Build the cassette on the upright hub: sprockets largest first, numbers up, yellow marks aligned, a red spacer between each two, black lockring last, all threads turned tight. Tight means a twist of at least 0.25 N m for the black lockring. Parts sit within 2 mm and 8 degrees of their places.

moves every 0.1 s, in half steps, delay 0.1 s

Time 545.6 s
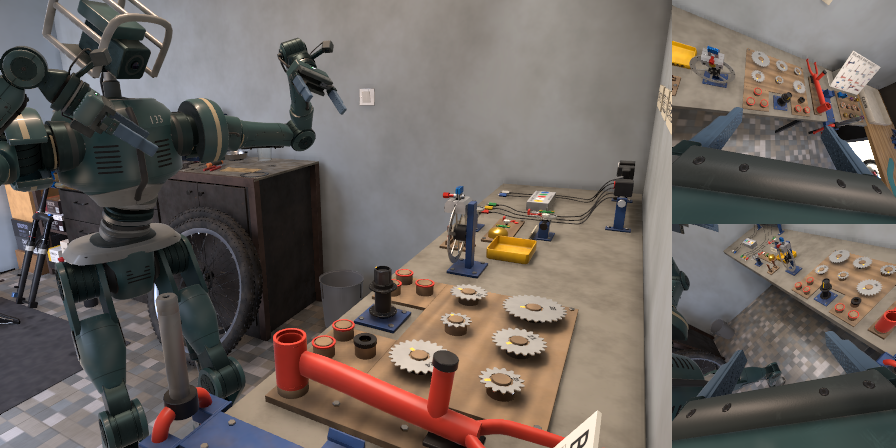C517 R413527471566563541544512411110e326546434 L493516552540562432432470433110e469541636

hold
R500494500 L500494500
R500480500e500480500 L500480500e500480500
R500464500e500464500 L500462500e500464500
R500452500e500454500 L500452500e500452500
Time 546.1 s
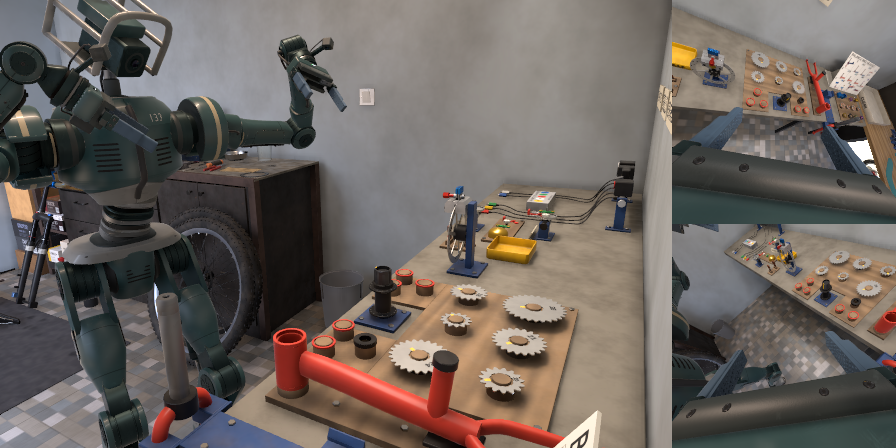C517 R413524471566563541544512411110e327545434 L493513552540562432432470433110e469540636

R500452500e502452499 L500452500e500452500
R500454500e500456500 L500456500e500456500
R500470500e496466502 L500470500e498470501
hold
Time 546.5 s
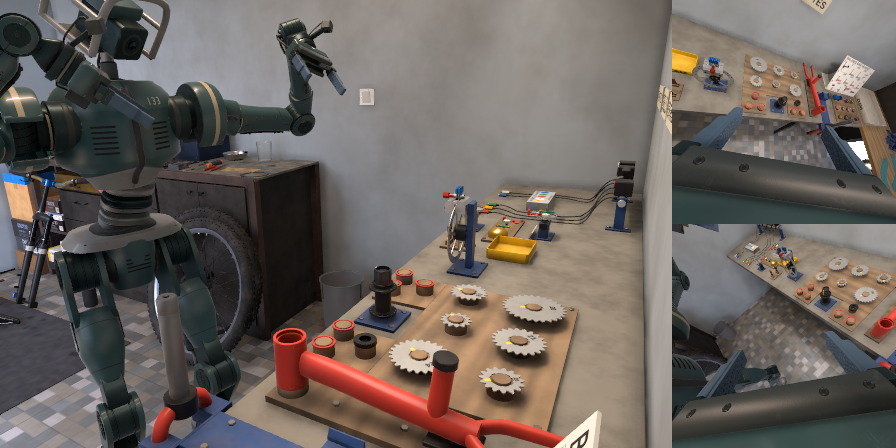C517 R413515471566563541544512411110e327535434 L493504552540562432432470433110e469530636

hold
hold
L500498500
hold
R500498500
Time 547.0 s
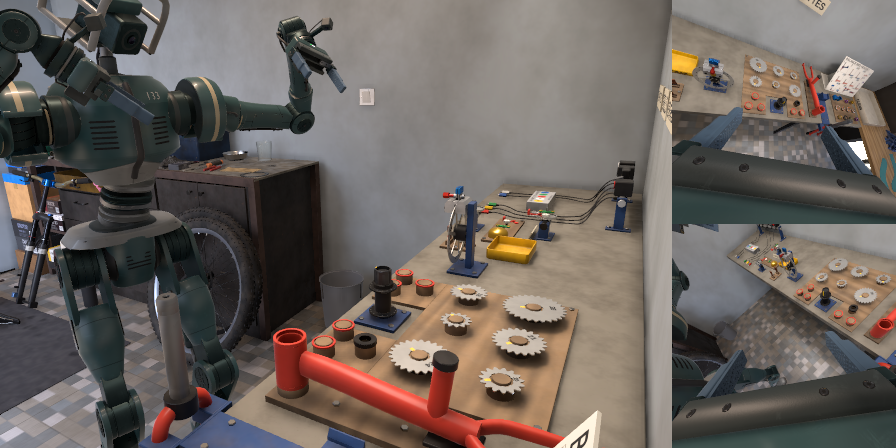C517 R413514471566563541544512411110e326533434 L493503552540562432432470433110e469528636

hold
Le493492510
hold
Le491486510
hold
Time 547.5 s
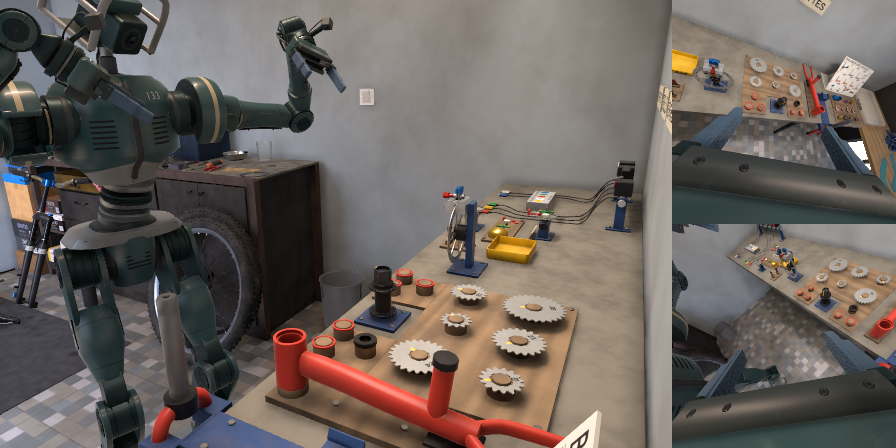C517 R413514471566563541544512411110e326533434 L493503552540562432432470433110e468527637

Le491488510
L500498500
Le493492510
hold
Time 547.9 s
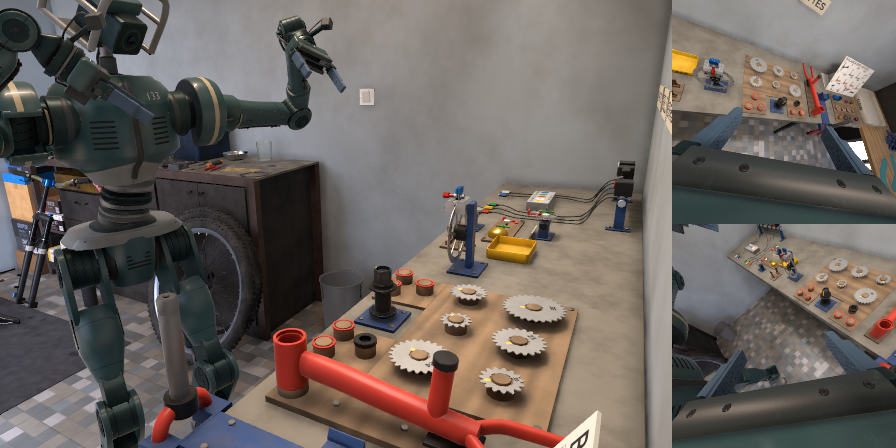C517 R413514471566563541544512411110e326533434 L493503552540562432432470433110e467525639

Le493492510
hold
Le491488510
hold
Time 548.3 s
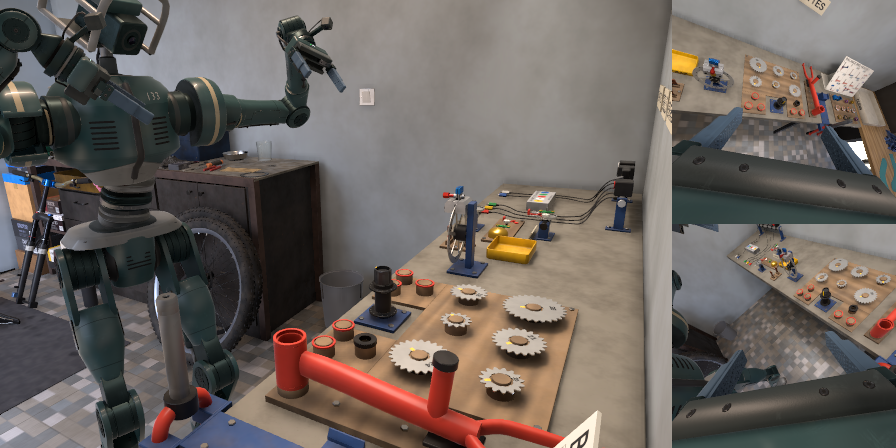C517 R413514471566563541544512411110e326533434 L493503552540562432432470433110e465523640

Le491490510
hold
hold
hold
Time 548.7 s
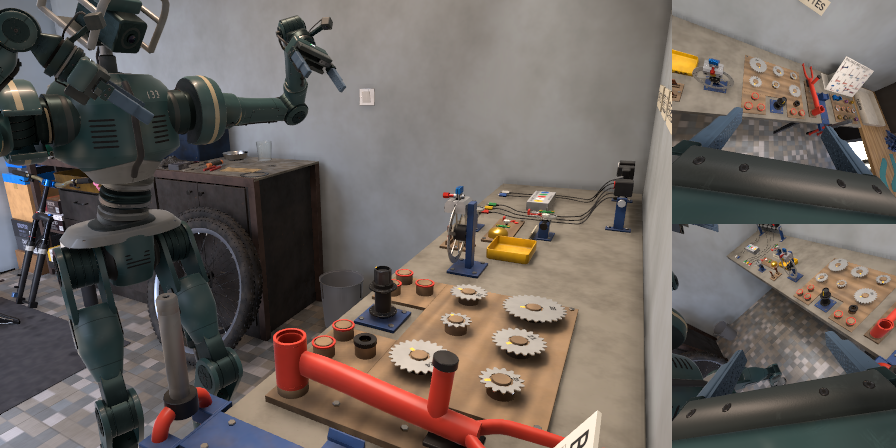C517 R413514471566563541544512411110e326533434 L493503552540562432432470433110e464521642

B502501501
B508503504
B518506510
B529510516
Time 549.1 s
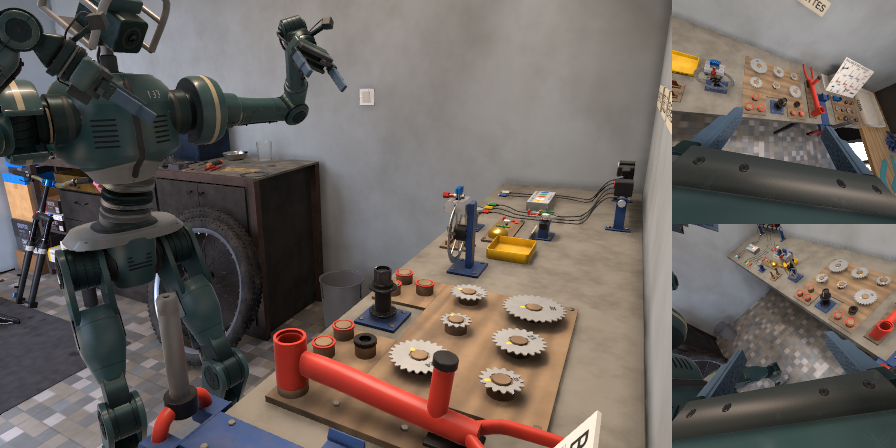C517 R415514470566563541544512411110e328533434 L494503552541561432433470432110e465522642

B539515521
B547518525
B554520529
B559522531
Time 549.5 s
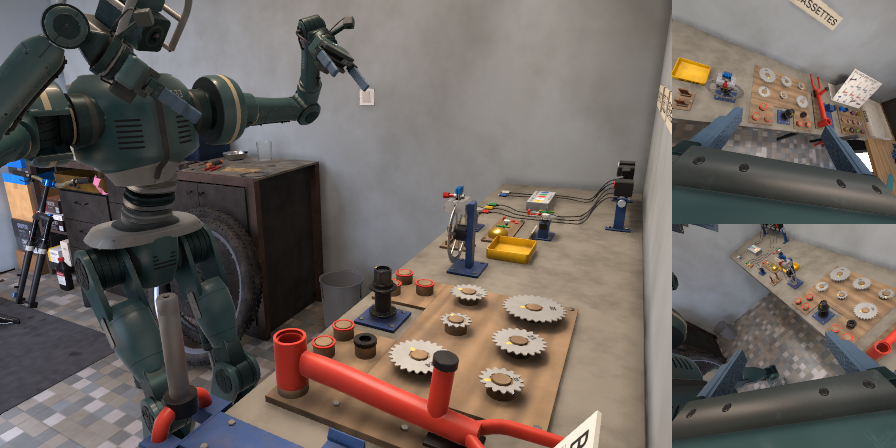C517 R438514466563563546550512414110e349533425 L511503552545562435437470428110e474522640

B562524533
B563525534
B564525535
B561524534
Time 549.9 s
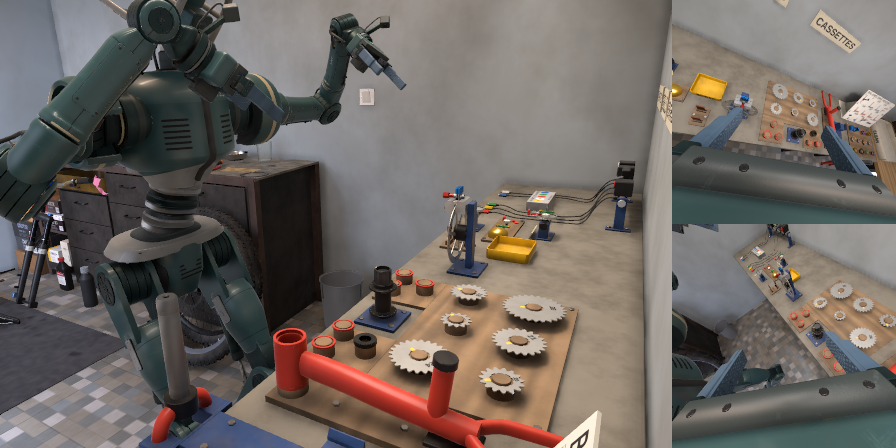C517 R472514461558563552558512420110e387533412 L536503555551562440445470422110e490522639

B558522532
B554520529
B547518525
B539515521
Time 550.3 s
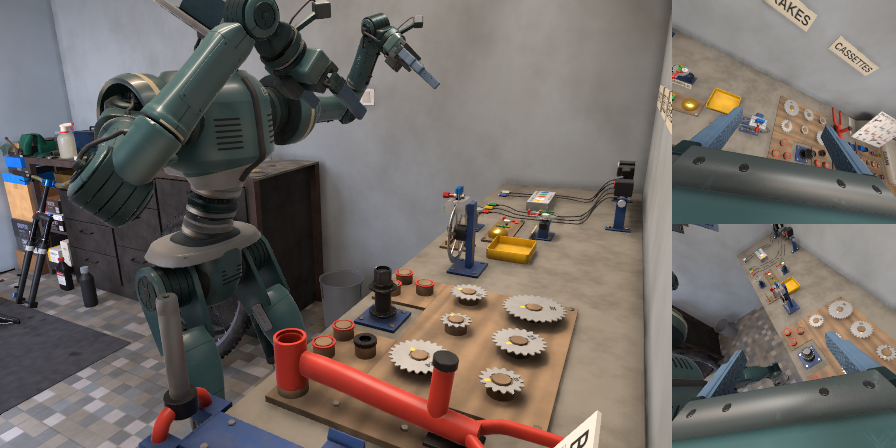C517 R500514460554563556565512425110e424533403 L557503558556562444451470418110e506522639

B529511516
B519507510
B509503505
hold
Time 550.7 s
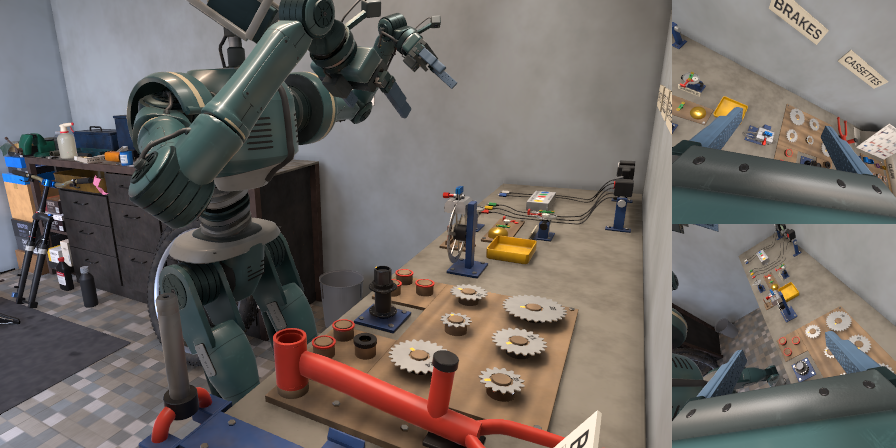C517 R518514461551563559568512428110e445533400 L569503562558562447456470416110e514522639

hold
hold
hold
hold
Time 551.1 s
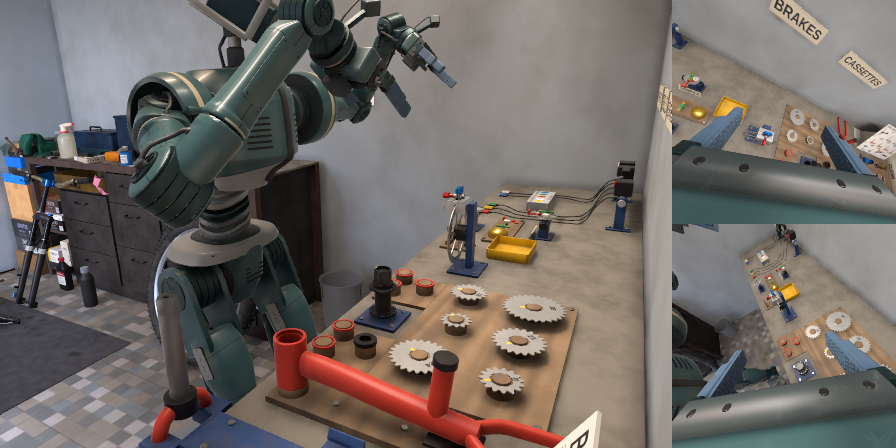C517 R518514461551563559568512428110e446533400 L569503562559562447456470415110e514522639

hold
hold
E494502
E473512
E442525
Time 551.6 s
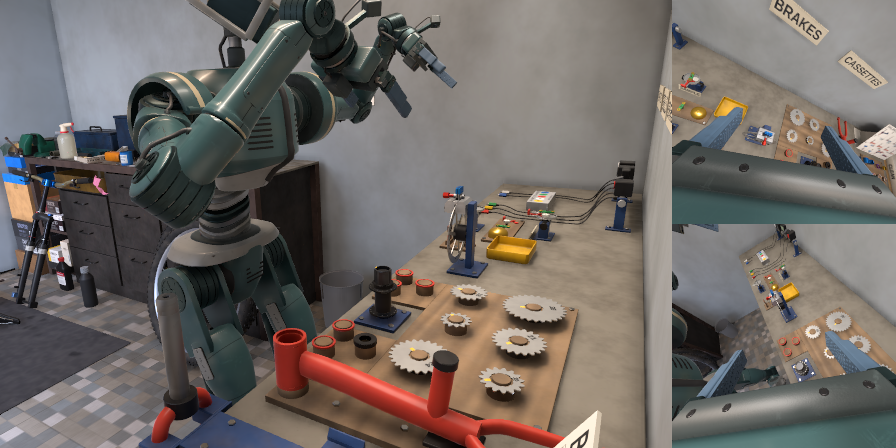C517 R518514461551563559568512428110e446533400 L569503562559562447456470415110e515522639

E412539
E396545
E402543
E428531
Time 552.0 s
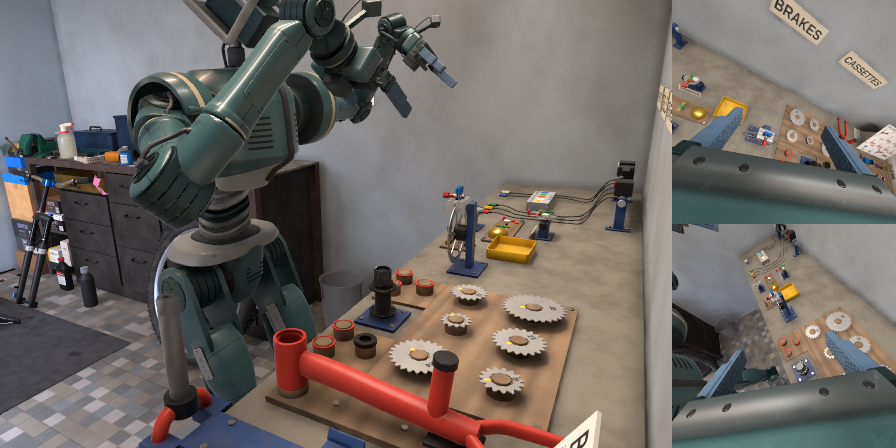C517 R518514461551563559568512428110e446533400 L569503562559562447456470415110e515522639

hold
hold
hold
hold
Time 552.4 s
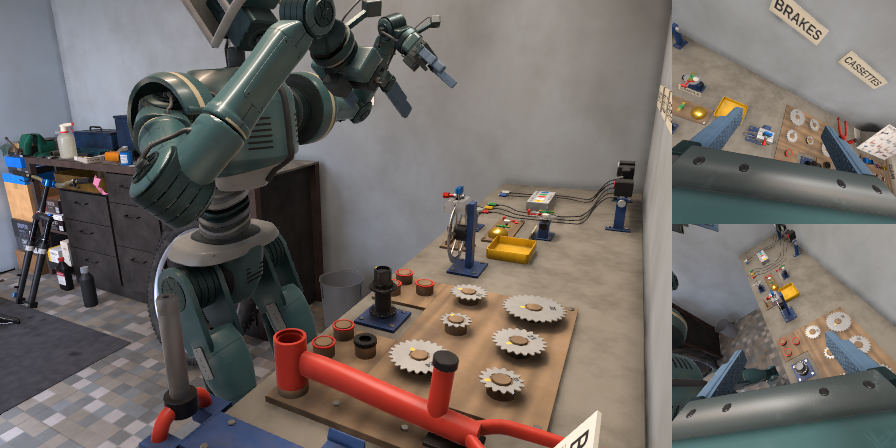C517 R518514461551563559568512428110e446533400 L569503562559562447456470415110e515522639

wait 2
R500502500500500500497 L502502499499500498500
R507506499500504503500 L508516497492504496500
R516514500498508504493 L515532490484506492496e467542513
R524522502498512507500 L528546483477510487500e462558510
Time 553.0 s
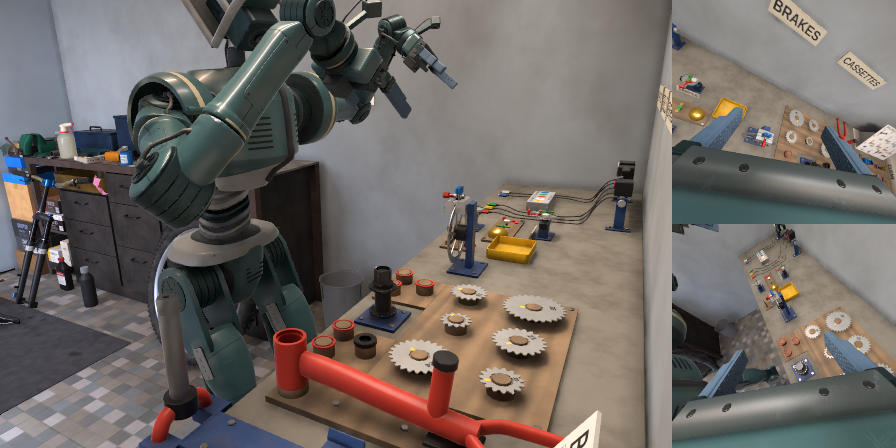C517 R519514461551563558568513427107e446533400 L570504561559560445454469417110e513523640

R531528501496516508493 L534556476472512484494e455562507
R534532498497518510500 L539564469469512483500
R536532500497520510493 L543568467469512486496
R539534498497520510500 L549572459470514488500
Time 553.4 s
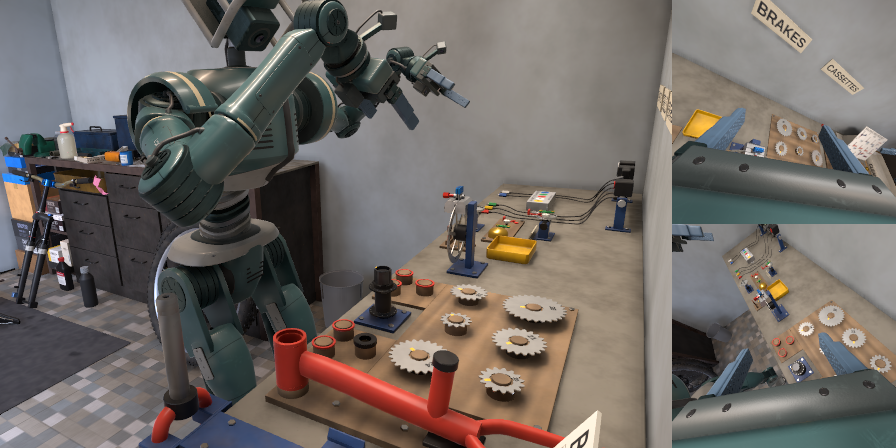C517 R525520461553567552559515420093e449532401 L576515556559542431444458428103e504535642

R540534499496520508492 L554572452471514489497
R540534499496520508500 L556568448475512491500
R539534498495520509492 L553562448481510495497
R539536495495520509500 L549552452488508497500
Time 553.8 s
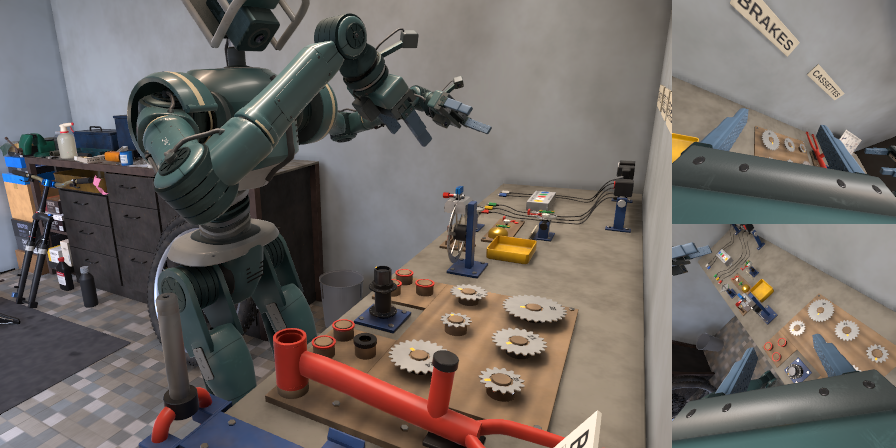C517 R533527461555572542545516412078e453532403 L587530546553521418434449444096e505537641

R540538496496522508492 L542544460492506499500
R540538496496522508500 L536536464494504499500
R542538495495520507492 L531530471496502501497
R543540494495520507500 L526524475
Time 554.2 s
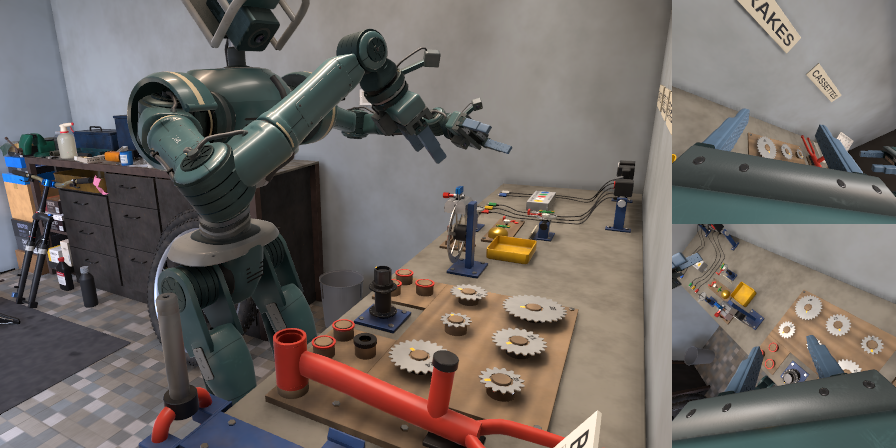C517 R541535460556577531530516406062e459532406 L596539537549514414431446452093e515535637

R543544494497520505491 L523522477500502503500
R543546494497522505500 L522522476500502503500
R543548494494522505491 L523526474500502503496
R543548494494520505500 L527528469500502503500
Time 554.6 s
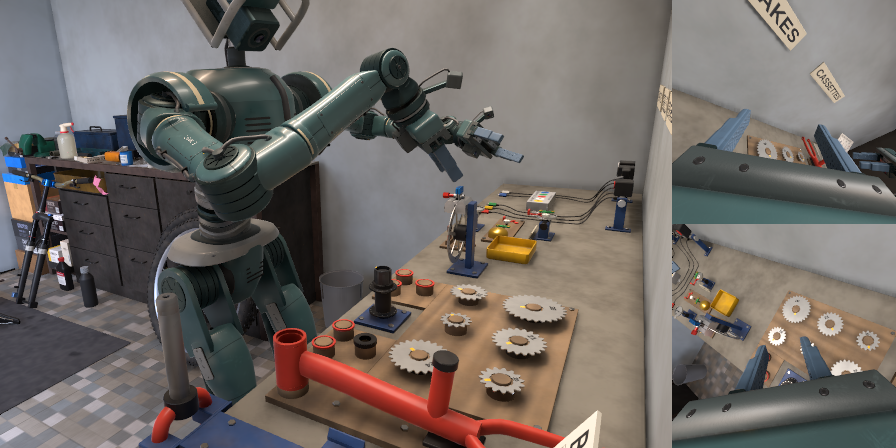C517 R551545458556580520515514402045e464534410 L601544531547513413431444454090e522536633

R544550491495520504493 L530532461501502504496
R541552491497518502500 L537540450503500508500
R539550492497516502493 L543548441507500509496
R537550492497516502500 L545552431511500511500
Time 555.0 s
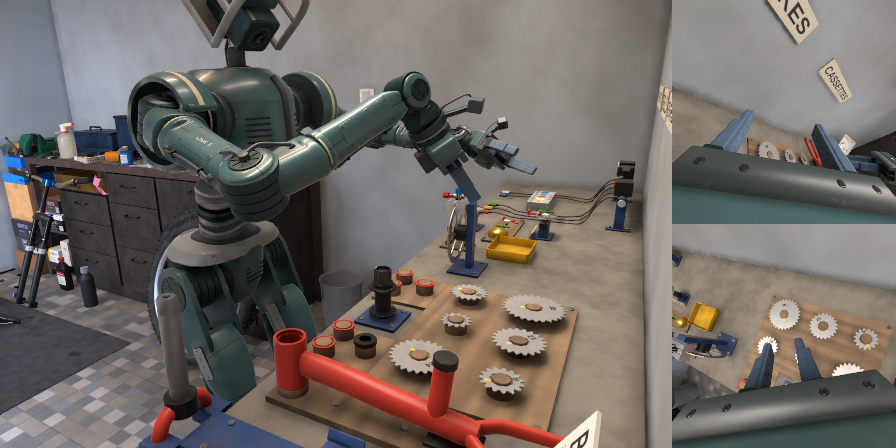C517 R559554457556582510502510401030e470536414 L606550525546515412432443455082e529542625

R538554490496516501493 L545558424517498515495
R538554490496516501500 L539560426521496514500
R537554492496514501494 L532558434524496514497
R534554491496514501500 L524554446525494513500
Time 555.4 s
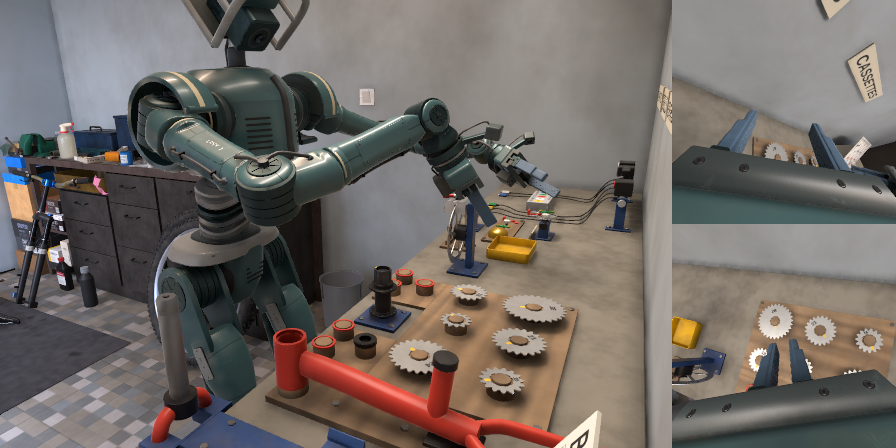C517 R567565455555584501490507401015e474539420 L616561509545527415437442448073e541544610

R534556491496514501500 L517552451527492512496
R532554493497512500500 L508554455529492511500
R531556491497512500500 L501558459531492511496
R530558489496512498500 L493560465535490508500
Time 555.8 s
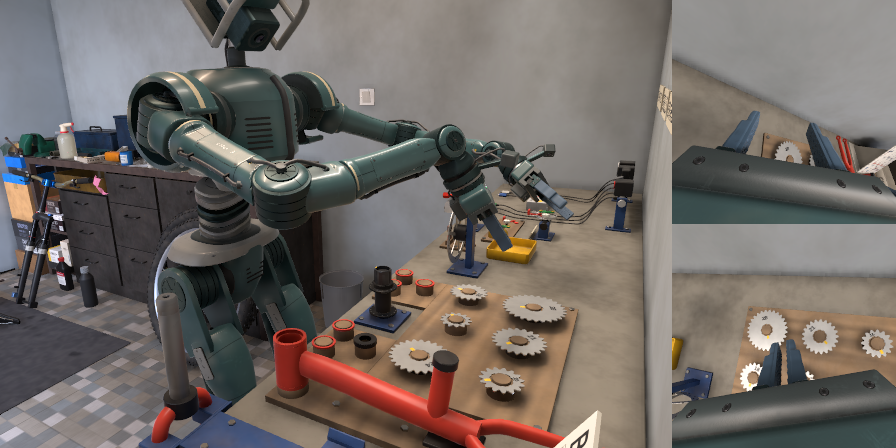C517 R575578453554584492479504402009e478542426 L620574496545549425445449434066e548543596

R531556491496512498503 L487558470535488506500
R529558492496510498503 L477560477535488506500
R529558492497510500496 L469560483536488504500
R527554492499508498500 L464562490537488502500
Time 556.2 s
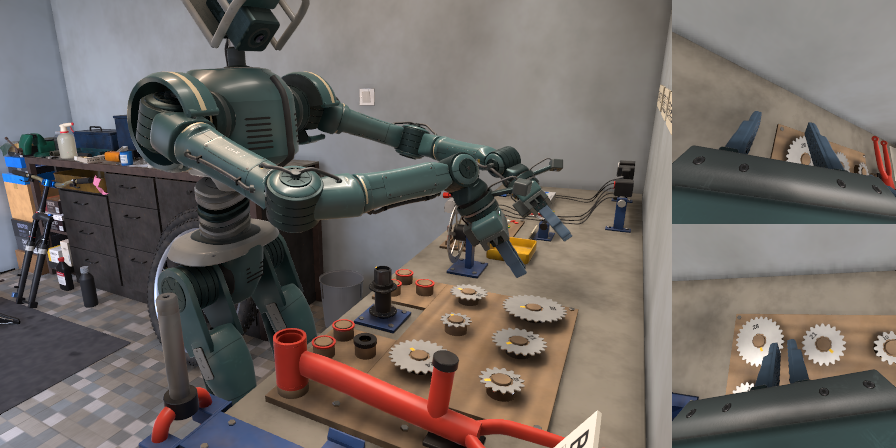C517 R581591451553583485471502404012e482546433 L618586490547568444453465419062e551544585

R522546493498508497500 L459558494536490500500
R518540494498506497500 L456554502533490500500
R516534495499506498500 L455550505529492498500
R512524496 L465540507523494497500
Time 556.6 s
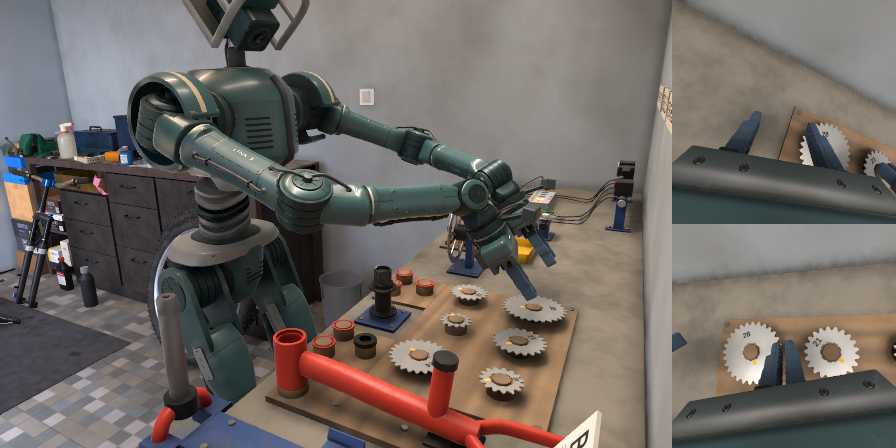C517 R586601449553582481466501406006e485548440 L610599489551579467460488409062e552547576

R508516497499502498500 L475526504516496498500
R504508499 L487514503
L493506501503498500500
hold
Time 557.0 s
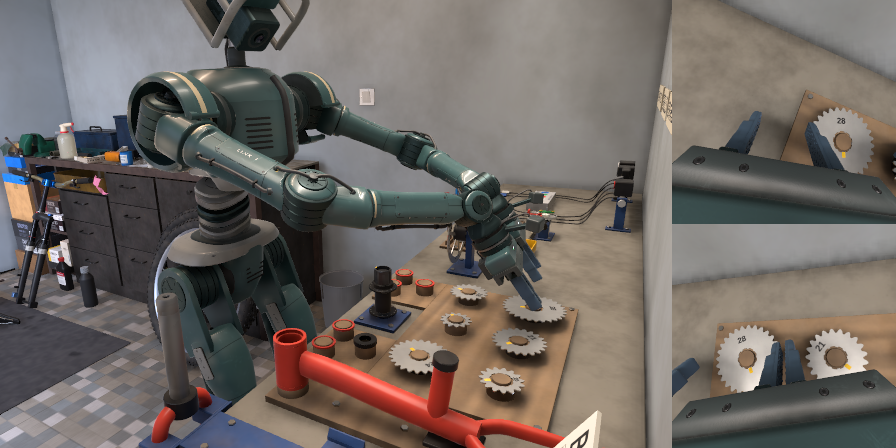C517 R588605449554582479464500407006e486549444 L604605490554582478463499407062e551549572

R500500500
hold
hold
Le504490499
L502500499e510474500
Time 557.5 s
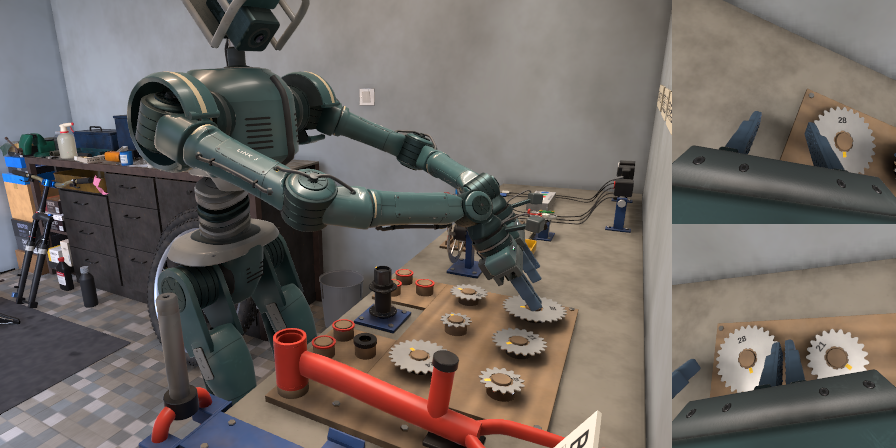C517 R588605449554582479464500407006e486549444 L604605490554582479464500407062e551549572

Le515462496
L500498500e516456495
R500500500 L499498498e513456495
Le513456490
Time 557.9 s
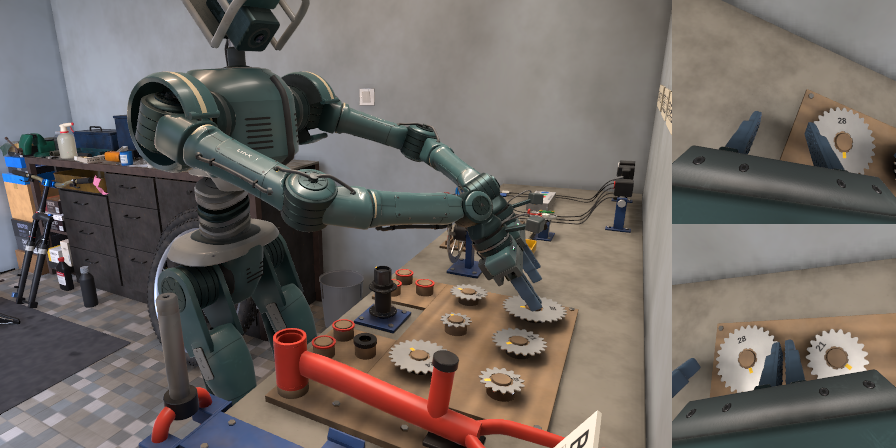C517 R588605449554582479464500407006e486549444 L604605490554582479464500407062e554542571

L500498497e510456490
Le509456488
Le505468491
hold
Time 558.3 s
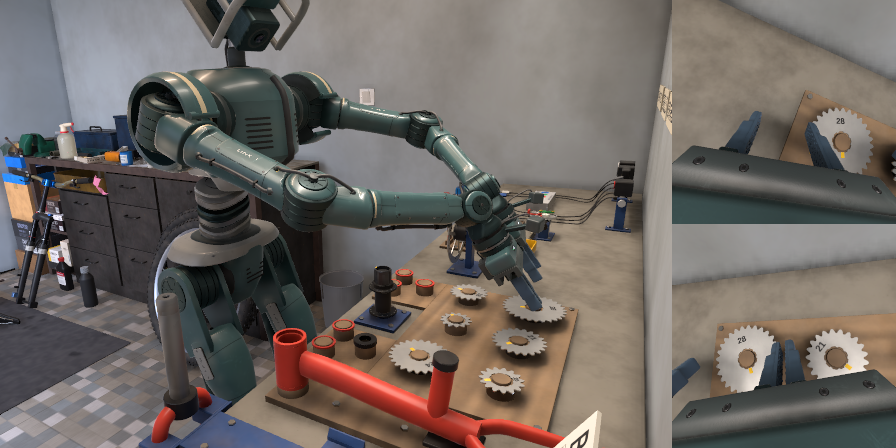C517 R588605449554582479464500407006e486549444 L604605490553582479464500407062e556533569

hold
hold
Re505490496
Re507480492
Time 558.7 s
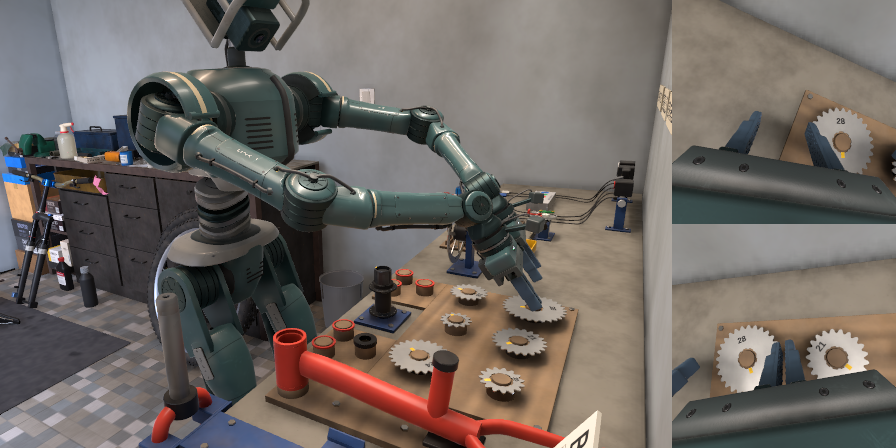C517 R588605449554582479464500407006e486549444 L604605490553582480464500407062e556531568

R500500500e508474491
Re509474493
Re511472494
R499500498
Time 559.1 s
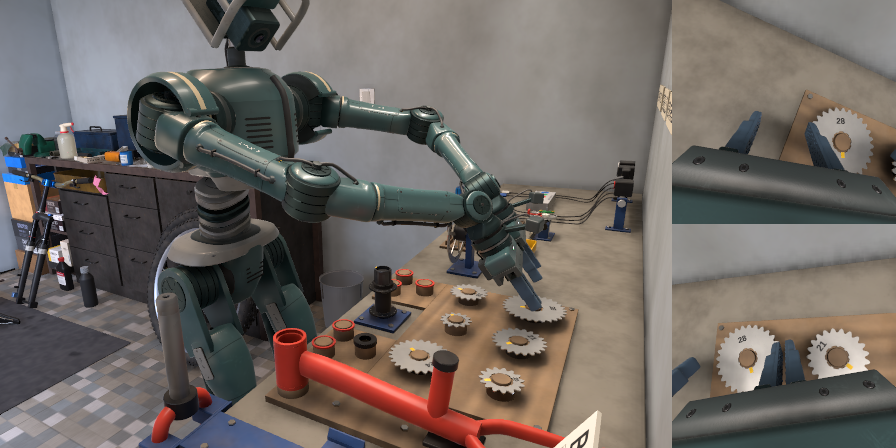C517 R588605449554582479464500407006e487544442 L604605490553582480464500407062e556531568

hold
hold
hold
R502512496500500503500 L499510498499502498500
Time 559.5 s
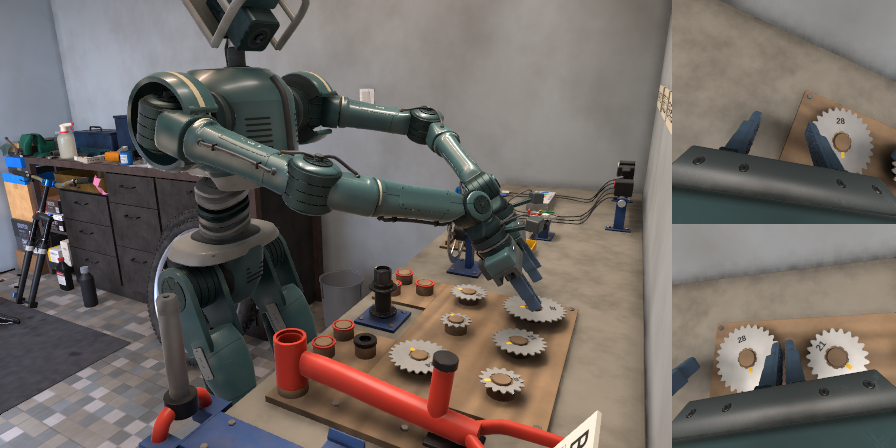C517 R588605449554582479464500407006e488542441 L604605490553582480464500407062e556531568

R501526492 L498522497
R502536493 L498532497500504500500
R501538494 L499534496
R500532497 L499528498
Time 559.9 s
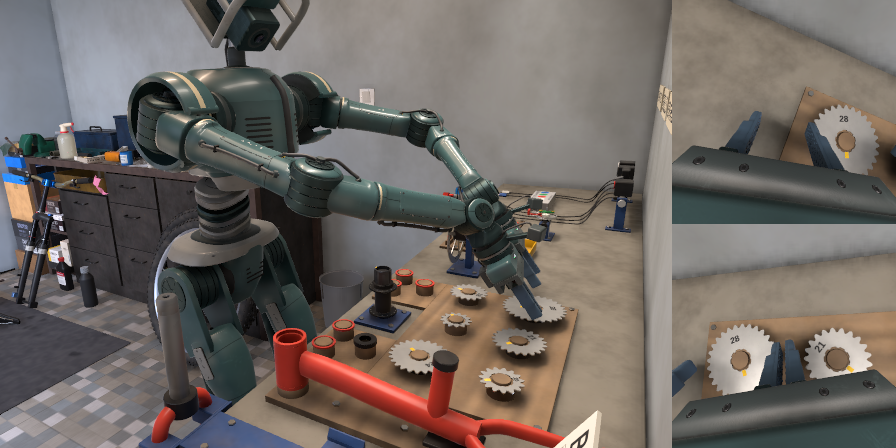C517 R588610447553582479464500407006e488544444 L604609489553582478463500407062e556533568

R502520499 L500516500e499502493
R501508502 L500506500
R500504500 L500502500
L500502500
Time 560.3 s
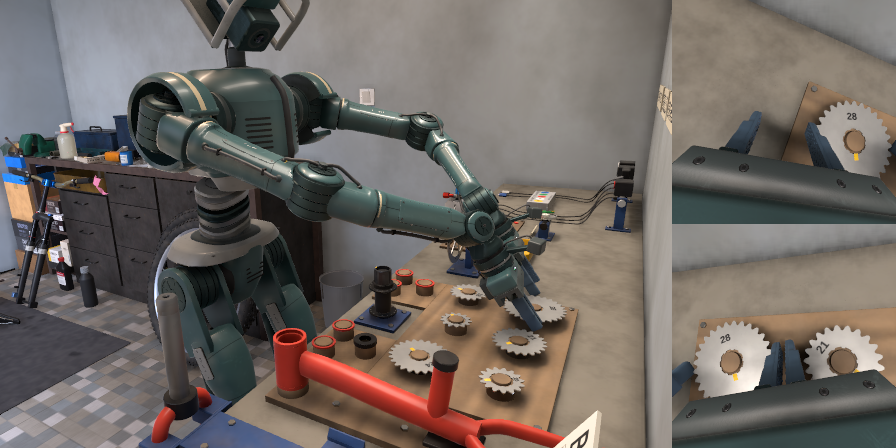C517 R588614447553582479464500407006e489546447 L604613489553582478462500407062e556535566

hold
hold
hold
R499502506 L499500496
R500502510 L497500492
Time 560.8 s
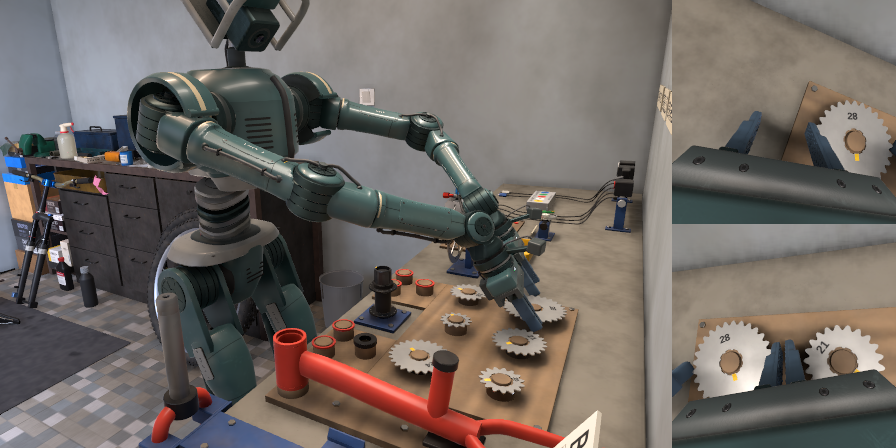C517 R588615447553582479464500407006e489546447 L604613489553582478462500407062e556535566

R503502513 L496502488
R504498512 L495498487
R500484513500500500500 L490484487
R491466515502502499500 L484466490499504498500
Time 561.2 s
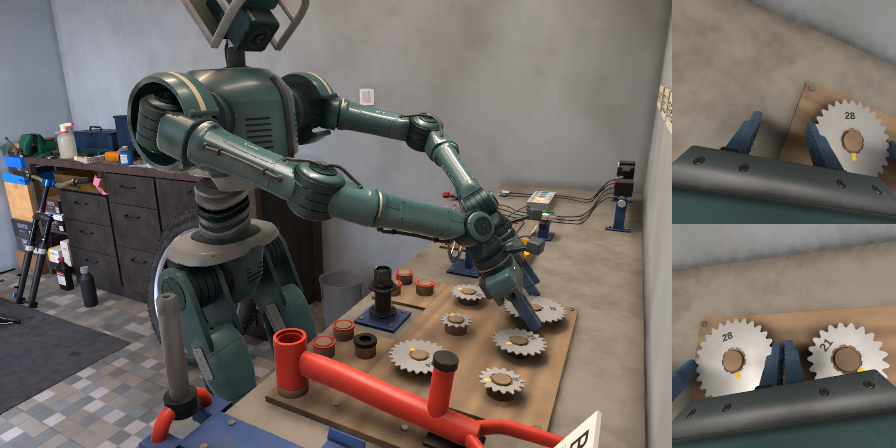C517 R588615448553582479464499407005e489546448 L603613488553582479462500407060e555535564

R470448516502502499500e483472437 L467448490497506500500
R444440519502504499500e473466417 L447440491497508500500
R425442521503506500500 L431440490496512501500
R416452523503508500500 L423450492497514502500
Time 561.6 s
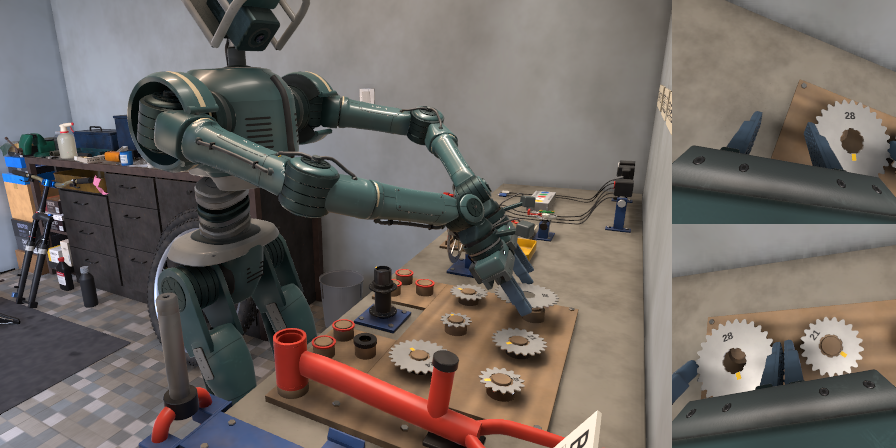C517 R582606449552582476460498408004e486541436 L598605488554581478461501408060e556530568

R410458522502508499500 L417456491497514502500
R406464523502508499500 L413462492498514501500e502480519
R406468523503510500500 L413468492498514501500e501482512
R404470524504510499500 L411472493497514502500e501486507
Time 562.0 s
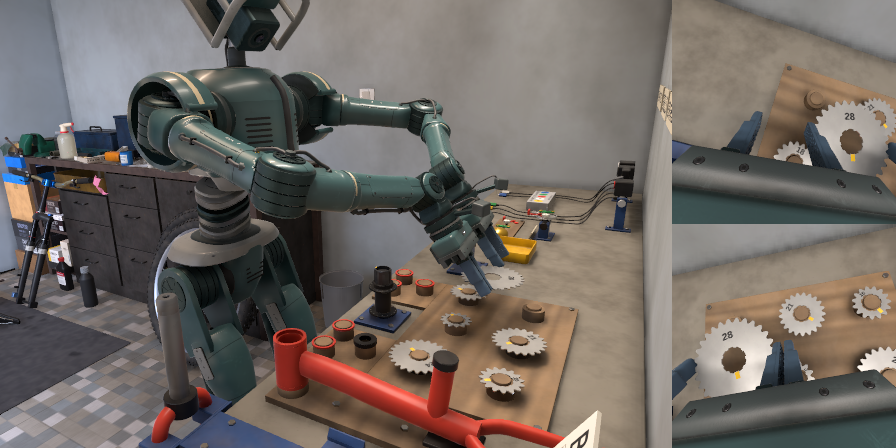C517 R563597451550582472453498412003e477538422 L582596489552582474453501412059e557526574

R403474522504508499500 L410474492496514501500e501490504
R403478522503508500500 L408478493496514501500e500492497
R403480522502510499500 L407480492497514502500e501500494
R404484524502510499500 L410482492497516502500e500498487
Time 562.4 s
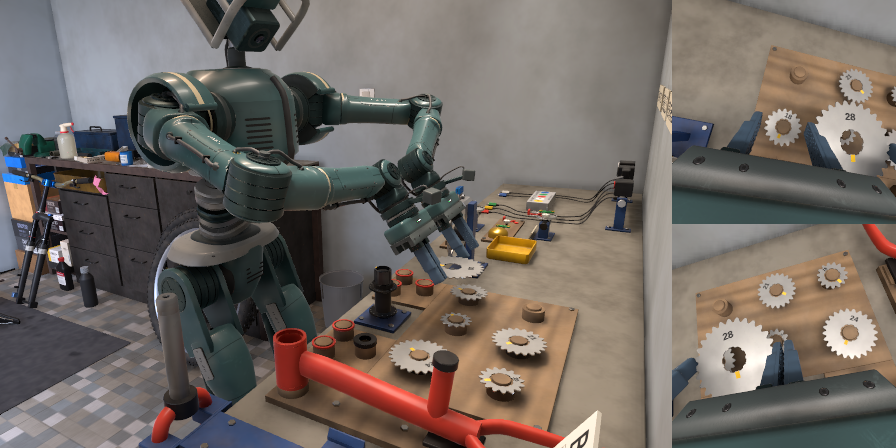C517 R542592454547582468445499416004e469537414 L564591489549581470446501416059e557524575

R402488524503508500500 L407486492497516502500
R403490522503508500500 L407488492497514502500
R412494521502508499500e484504490 L413494492497514502500
R428498518502506499500e497484492 L425498492497512502500
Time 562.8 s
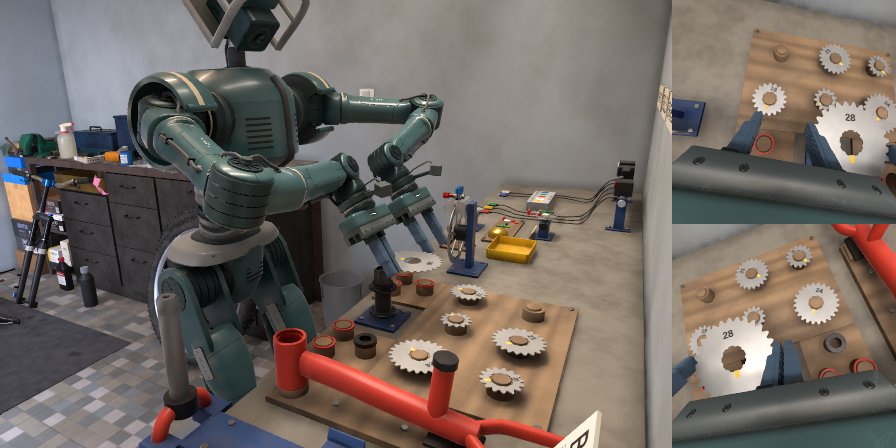C517 R521589457544582463438498422003e463538410 L547588490546582466438502421059e557524572

R450502517503504498500e502482496 L445504492497510502500
R471506512e503488500 L463506491
R489506511e506488501 L477506493
Re508482501
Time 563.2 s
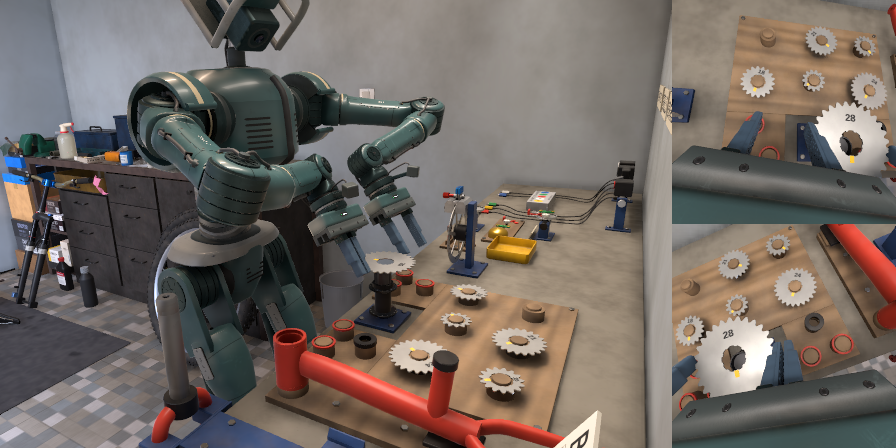C517 R509590459542582461434498425003e463536409 L537589490544582463434502425059e557526568

R503498510
hold
hold
hold
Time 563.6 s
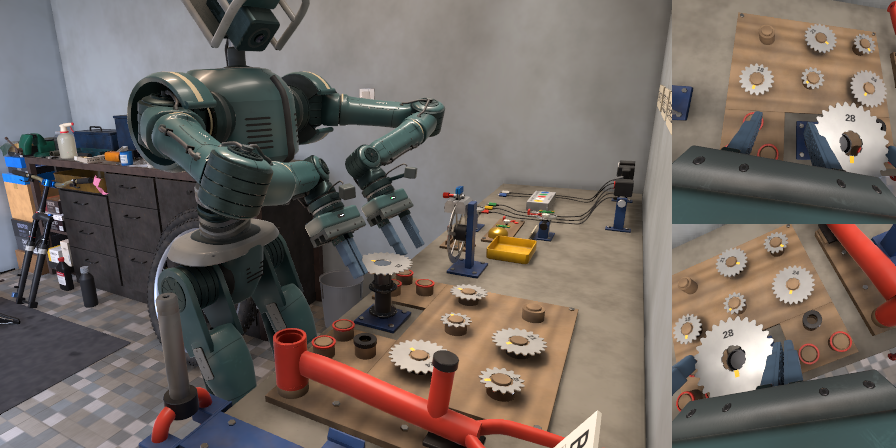C517 R508591459542582461434498425003e464534409 L536589490544582463434501425059e557526567

R507500509 L490502497497500502500
R509504511502492499500 L490504500497498502500
R507506512502490499500 L488506501497496502500
R507506512503490498500 L488506501498496501500
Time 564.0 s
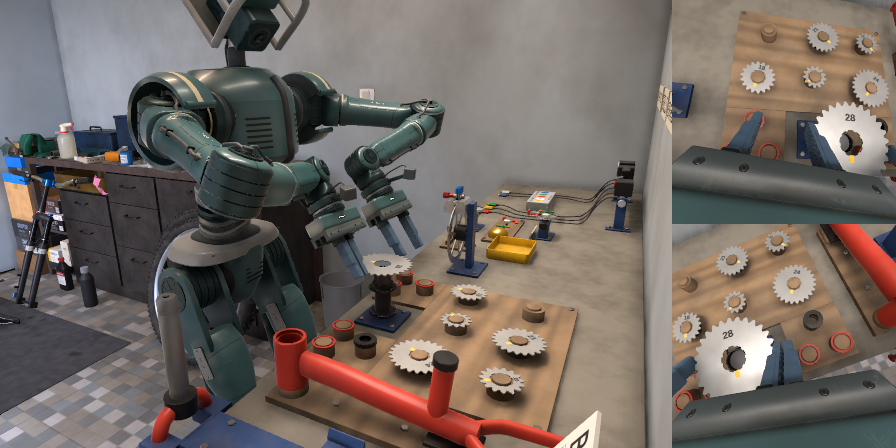C517 R509592459542582462435498424003e464534409 L535590491545582464436501424059e557527567

R507506512 L489508499
R506506511 L492508496
R506508511 L494508492
R505508509 L494508492
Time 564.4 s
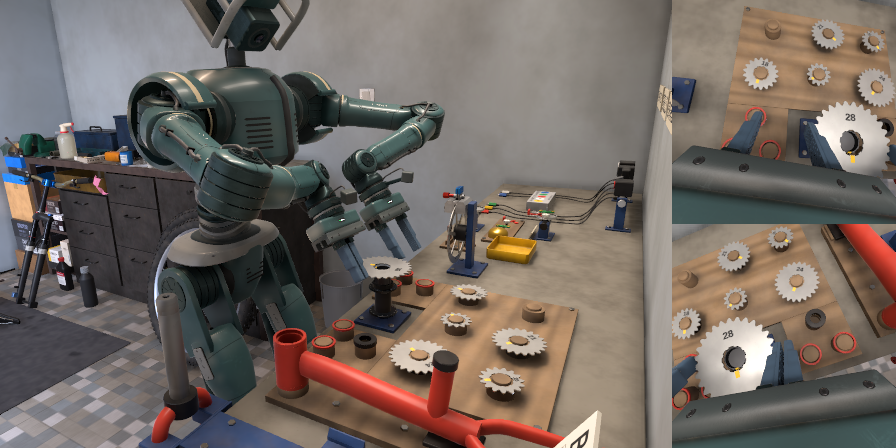C517 R509593459543582463437498423003e464534409 L535592492546582465437502422059e557528567

R505512509 L494512492
R505518509 L492518493
R505520509 L492520493
R505518509 L492520493
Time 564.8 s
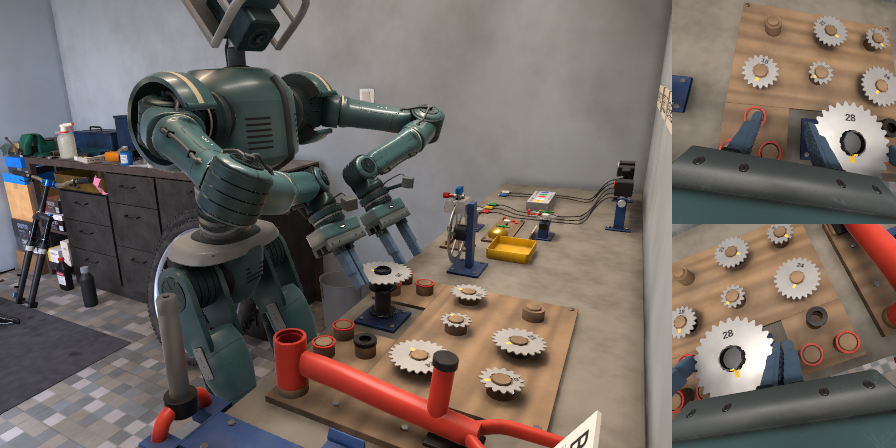C517 R509597459543582463437498422003e463536410 L535595492546582465437502422059e556530567

R505516509 L492516493
R505512509 L492512493
R505508509 L492508493
R505506509 L492506493
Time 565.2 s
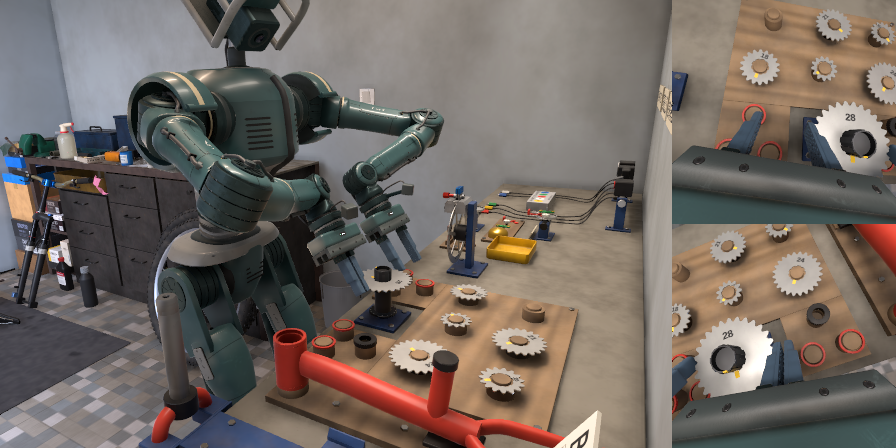C517 R509600459543582463437498422003e463538410 L535599492546582465437502422059e556533567

hold
hold
hold
R497498502 L500500500
R491498495 L506500508e504488518
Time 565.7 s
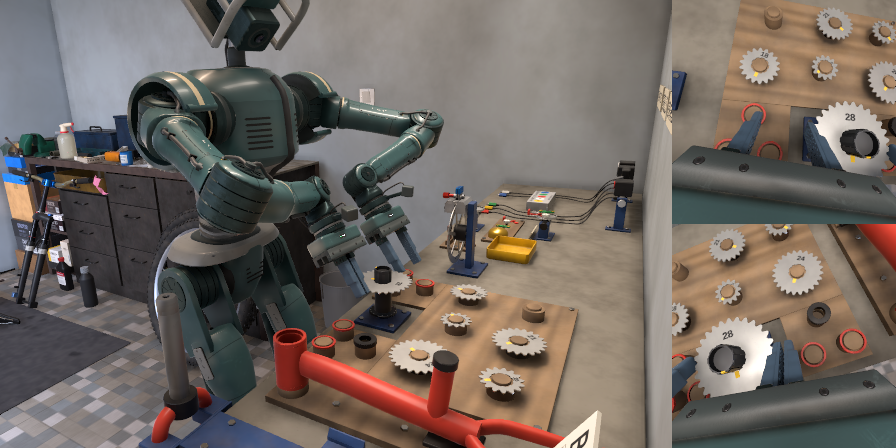C517 R509601459544582463437498422003e463539410 L535599492546582465437502422059e556533567

R490498490 L507498512e502490519
R491496489500500500505 L507496512e501494517
R500486487500500500500 L503486508e501490512
R511472481501498502529 L498474504501504502500
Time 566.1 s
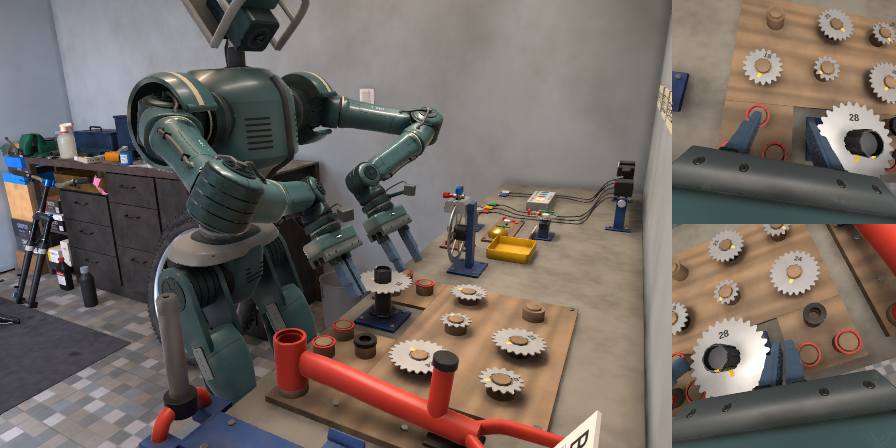C517 R507600458544582464438499422006e460538408 L536599494545582464437500423062e556532570

R528470461502498503500 L485470507504514505500
R545478437502498503540e464460470 L476478511506522508495
R555492424504498502534e462464474 L471498515510524510500
R557506420505498503540e467474480 L470518516510526510495
